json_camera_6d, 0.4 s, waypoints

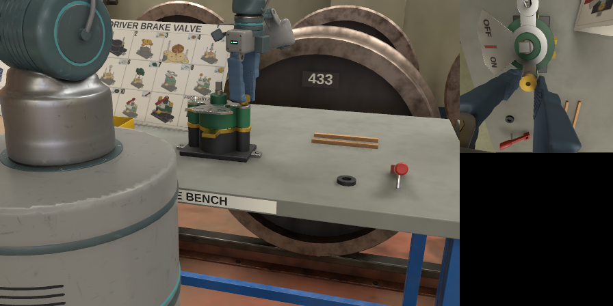R 38 -130 1154, -2 94 34, 53 -28 80, 28. Camera 1251, 1 -94 -33
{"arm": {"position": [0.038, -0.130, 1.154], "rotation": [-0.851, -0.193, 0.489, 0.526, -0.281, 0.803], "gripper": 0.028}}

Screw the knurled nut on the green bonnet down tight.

{"arm": {"position": [0.045, -0.126, 1.144], "rotation": [-0.048, -0.344, 0.938, 0.999, -0.008, 0.048], "gripper": 0.016}}
